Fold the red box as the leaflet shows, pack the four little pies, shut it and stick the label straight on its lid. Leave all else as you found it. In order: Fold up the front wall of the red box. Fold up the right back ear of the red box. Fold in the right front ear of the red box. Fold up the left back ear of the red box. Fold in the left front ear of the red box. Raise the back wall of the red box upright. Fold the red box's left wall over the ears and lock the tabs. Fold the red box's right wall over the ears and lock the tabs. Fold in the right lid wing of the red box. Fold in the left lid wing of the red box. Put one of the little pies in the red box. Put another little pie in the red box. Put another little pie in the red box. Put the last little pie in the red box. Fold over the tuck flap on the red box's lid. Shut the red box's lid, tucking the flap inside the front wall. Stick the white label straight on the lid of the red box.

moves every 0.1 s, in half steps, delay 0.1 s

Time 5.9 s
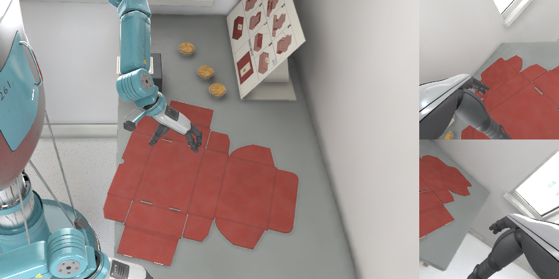C552 R483759349500600500600500493096t515488623i521606624m504606625e389719329 L504758447500600500400500508096t522509624i521393624m504393625e467687518

Lt546417465i505465474m500466486
Lt504414453i504472476m500473485
Lt481441465i502487487m500485489
Lm500490491
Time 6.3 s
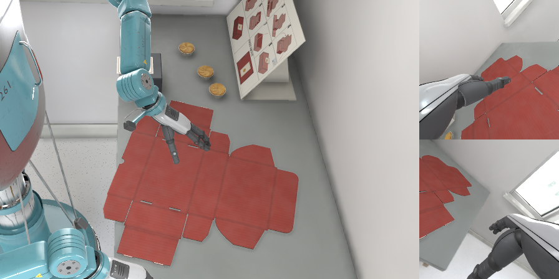C552 R483759349500600500600500493096t515488623i521606624m504606625e389719329 L504758447500600500400500508051t578427593i526362604m504359613e467687518

Lt489490494i501497496m500493493
Lt495496498m500495495
Rt509505502i500504498m500501500 Lt497498500
Rt540530500i501512494m500511498 Li500497496
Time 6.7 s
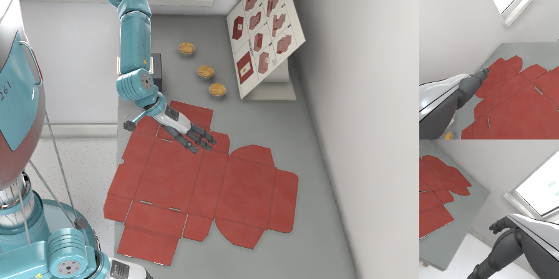C552 R483759349500600500600500493096t515488623i521606624m504606625e389719329 L504758447500600500400500508028t557397575i527360601m504347603e467687518

Rt558560485i504528483m500526493 Lt499500500
Rt546583464i505535474m500534486
Rt505586453i504528476m500528485
Rt482559465i502513487m500516488
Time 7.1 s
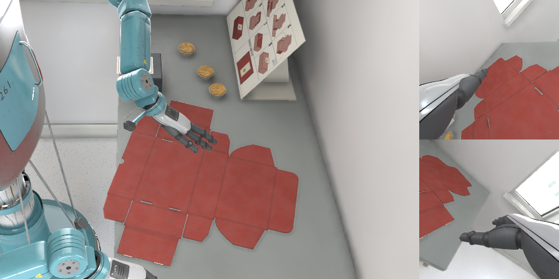C552 R483759349500600500600500493062t579559601i525634607m504638615e389719329 L504758447500600500400500508028t555396575i526360601m504347602e467687518

Rt478529483m500510491
Rt488509496i501503496m501507493
Rt494503499
R508508527501498496500m500502498 L486514523499506496500
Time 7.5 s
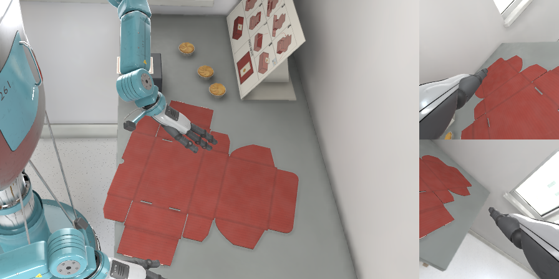C552 R483759349500600500600500493028t558603575i526640601m504652603e389719329 L504758447500600500400500508028t555396575i526360601m504347602e467687518

R518518562500494492500t498501500 L463534557497514489500
R524524586500492490500 L449548580496520484500
R525526593499490487500 L446550584496522483500e445516587
R527528591499490485500 L448554578496520484500e442516578
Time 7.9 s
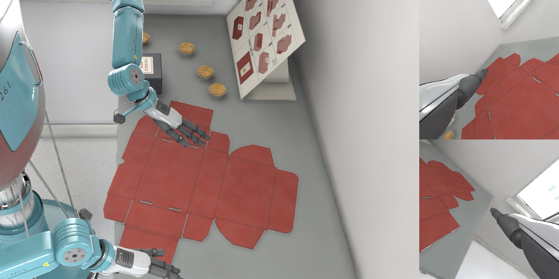C552 R487763362505600500600495497028t556604575i526640601m504653602e392725338 L497765459509600497402509518028t555396575i526360601m504347602e458691534

R525530589501490488500t501500500 L451558574496520484500e437518571
R525530589501492488500 L457572566496520484500e440526553
R525530589501492488500t499500500 L467586552496520484500e448536528
R526538587501490488500t497501500 L478598530497518487500e463548499
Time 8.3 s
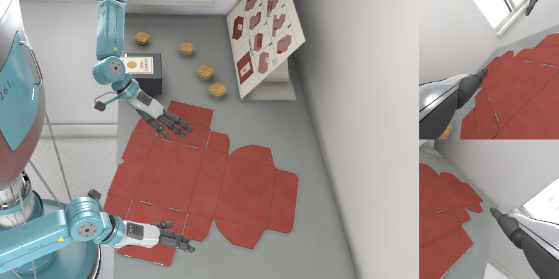C552 R493769380515599501599485503028t557603575i526640601m504653602e396731351 L488778473519598492407521532028t555396575i526360601m504347602e446696545

R525544582501490486500 L491602512500512492500e477556476
R520558571501490486500t499501500 L498584501e487550468
R515572555501492488500t501500500 L500554500e494534476
R508586533500494492500 L502534500e496522483
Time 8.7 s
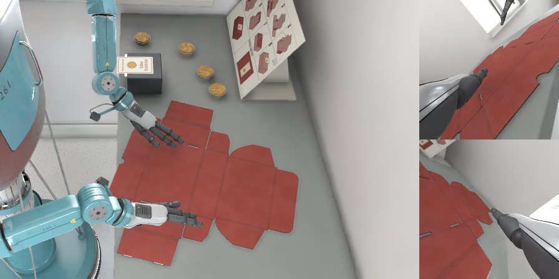C552 R498780396523597503597477510028t555604575i526640601m504653602e398735362 L486797476523597490411525538028t555396575i526360601m504347602e443706540

R502594515t501500500 L502530500e496518484
R499578504t502499500 L500522500e497512487
R500552500 L498512500500500500500
R500536498 L500506500i501498498m501501501
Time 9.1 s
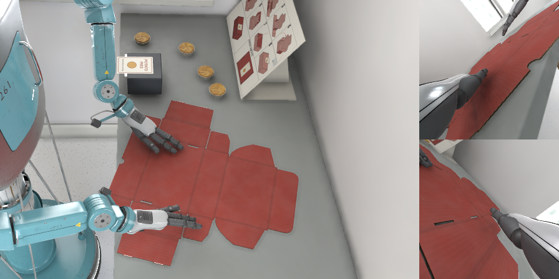C552 R499795400526597503596474512028t556604574i526640601m504653602e399735368 L486802475524596490411526538030t555396575i526358599m504346601e442708538

R500532500t499501500
R502522500 Li501499498
Li501499498m501502503
Li501500499
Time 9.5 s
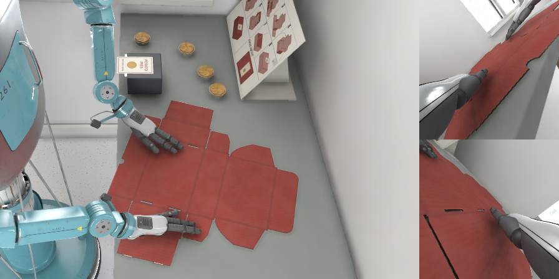C552 R499802400527596503596473512029t556604574i526642599m504654602e400735371 L486802476525596489411527537031t555396575i527356597m504345600e442709538

Ri501502497 Li501499498
Li500500499
R499506498i501502496 L500504500i500500498
R500510498i500502496 L500508500i501499496m500503503
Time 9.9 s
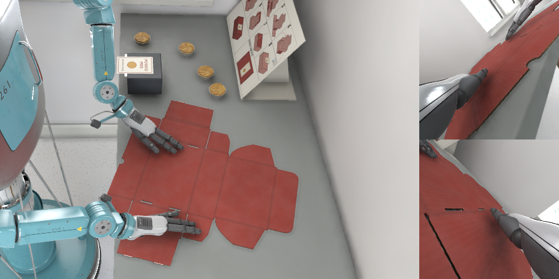C552 R499802400527596503596473512029t556604574i527642599m504654602e400736371 L486802475525596489411527537030t555396575i527357598m504345601e442709538

R499512496i500502496m500499501 L495510495
R494510484499498504500i500502496 L482508481501498502500i501498495
R487510470499494504500i500502496m500498502 L471506468501494504500i500501499m501505505
R485508461499492504500i500501496m500497503 L464504460501492504500i499501502m502505506
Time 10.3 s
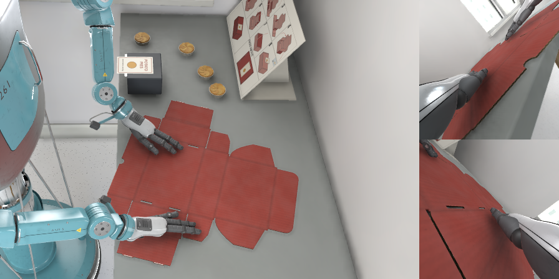C552 R499803399528596504595472513031t556604574i527644597m505655600e400735370 L485803474525596490411527537032t555396575i528355593m503344599e441710537

R483506461499494504500i500501496m499497504 L463504460501494502500i499502504
R484504463501494504500i500502495 L463504460501494502500i500501503m503505506
R484504465501494504500i499500500 L464504462501494504500m503506508e500518473
R484504465499494504500i499497505m499495506 L463504460503494505500i500500501m503507508
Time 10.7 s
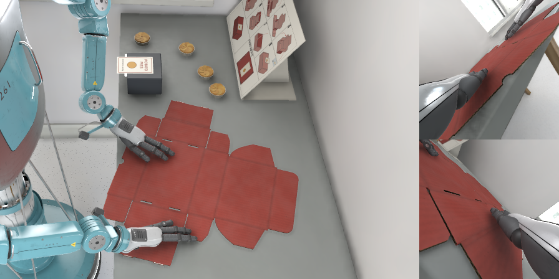C552 R495803391527596505594473518032t556604574i527646591m505655600e399733358 L478803466526596491409528531032t555396575i527355595m503344599e439715532

R484504465499492504500 L463504460503494505500i500501502m503508509
R484504465500492502500i500498503 L462504462501494504500i500502503m503508509
R485498468500494502500i501500500m499495505 L465500465501496504500m504508509
R490486481i500500501m499495505 L477488478
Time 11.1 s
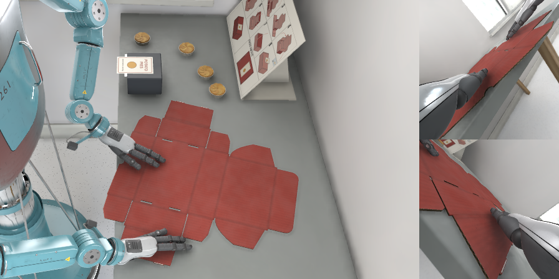C552 R492803384527596506593472524030t556604574i527644596m505655600e398731349 L471802458527596492407528526031t555396575i526356596m504345600e437720526

R496466493m499495505 L490468491i501501502m503508508e513488507
R500434500 L500436500e521472524
R500408500m500502498 L502410500i500500499m499500500e522464534
R500398500m501504497 L500398500i500499499m498495495e520464534
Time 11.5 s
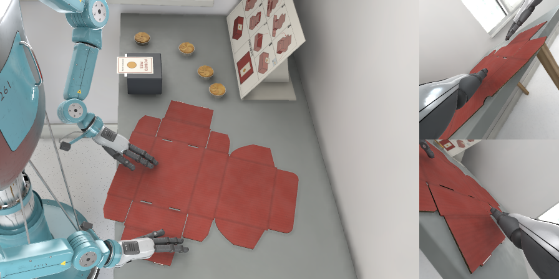C552 R492796383526596506593474524028t556604574i527644597m504650606e396729345 L469796456525596493407526526026t555396575i527357598m507353608e439717528

R500412500m501503497 L500410500i500499499m498494494e516470527
R500448502 L502446500e509482515
Li500500499
R500500500m500499500 Li500499498
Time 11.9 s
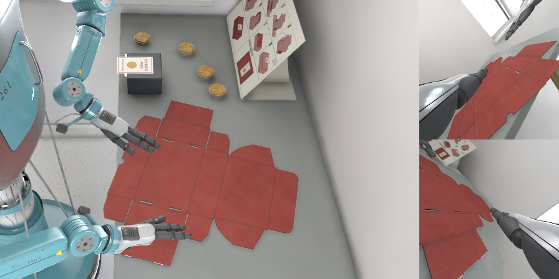C552 R491779383525597506593474524028t556604574i527644597m505651605e395725337 L469778456525597493407526526030t555396575i527356597m505347602e443711534

Rm500503496 Li500500499
Li500501501
R500500500 Lt506503502i499503505m500501501
Lt521524514i498509510m500508508
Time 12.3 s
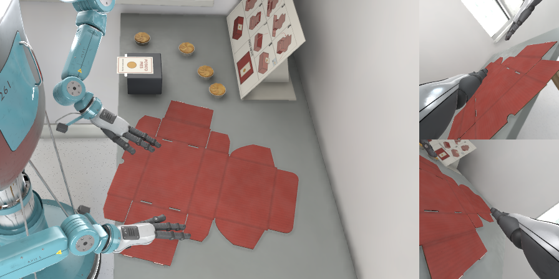C552 R491779383525597506593474524028t556604574i527644597m505650606e395725337 L469778456525597493407526526030t556397575i527357597m505347602e443711534

Lt519553533i496523520m499522516
Lt492579544i495531522m499533518
Lt448589535i497523515m500531513
Rm500499500 Lt447565517i498515507m500522507
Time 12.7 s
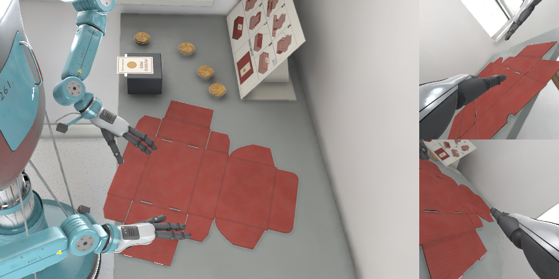C552 R491779383525597506593474524028t556604574i527644597m505650606e395725337 L469778456525597493407526526066t568460615i522383619m504375621e443711534

Rm500503496 Lt461536501i499508503m500514503
Lt484515497m500507501
Lt493506498
Lt496503499
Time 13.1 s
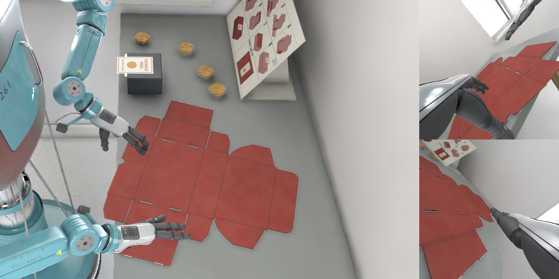C552 R491779383525597506593474524028t556604574i527644597m505650607e395725337 L469778456525597493407526526096t519511624i521394624m504393625e443711534

hold
hold
hold
Rt506496502i500497503
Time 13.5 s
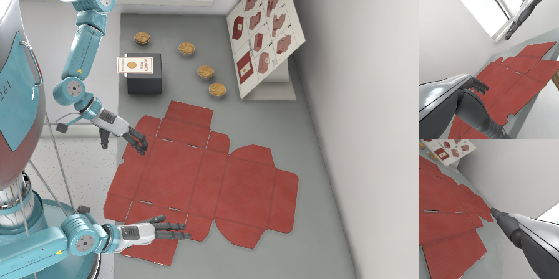C552 R491779383525597506593474524028t556604574i527644597m505650607e395725337 L469778456525597493407526526096t516513623i521394624m504393625e443711534

Rt521476514i498488512m500498501
Rt519447533i496475521m500482512
Rt492421544i495469522m500466517
Rt448410536m500464513
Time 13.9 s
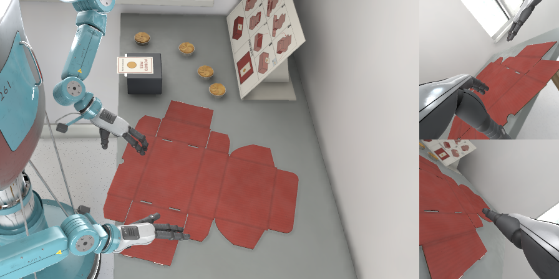C552 R491779383525597506593474524048t577569597i524626614m505638617e395725337 L469778456525597493407526526096t516513623i521394624m504393625e443711534

Rt447435518i498486507m499479506
Rt460464501m499489501
Rt483485497
Rt491494498
